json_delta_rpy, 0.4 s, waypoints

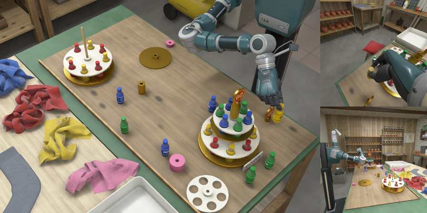R 469 237 195, -15 48 -86, 95 31 0, 5, tips 15 33 124, 16 61 125, 7 44 66, -10 41 59, -21 41 53. Base. Camera 1455 471 1193, -53 -42 -74, -62 79 0

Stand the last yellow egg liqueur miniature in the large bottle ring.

{"arm": {"position": {"x": 17.7, "y": -87.7, "z": 60.0}, "rotation": {"roll": 0.0, "pitch": 0.3, "yaw": -10.0}, "grip": 0.00, "thumb": {"thumb_x": 0.1, "thumb_y": 6.1, "thumb_z": -1.9}, "index": {"index_x": 0.9, "index_y": -6.6, "index_z": -1.8}, "middle": {"middle_x": -0.1, "middle_y": -0.2, "middle_z": 0.0}, "ring": {"ring_x": -0.5, "ring_y": 0.3, "ring_z": -0.9}, "little": {"little_x": 0.3, "little_y": 0.0, "little_z": -0.1}}, "base": {"forward": -0.3, "left": -0.8, "turn_left": 0.0}}
